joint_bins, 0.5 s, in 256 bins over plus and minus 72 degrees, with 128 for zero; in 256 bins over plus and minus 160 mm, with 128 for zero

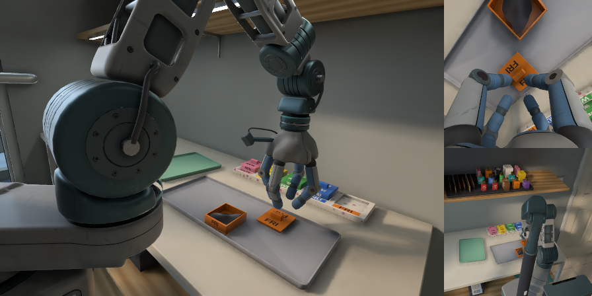R joints 40 -34 20 112 0 48 -8, 546 -142 850, 0 0 -100, 100 4 0, 38, tips 0 -28 157, 29 0 158, 0 28 158, -28 0 157. Torso joints 529. Base. Camera 94 -367 1102, 69 66 -28, 70 -71 5

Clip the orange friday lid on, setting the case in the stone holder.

128 127 132 135 127 116 130 60 128 128 128 128 128 128 128 128 128 128 128 128 128 128 128 128
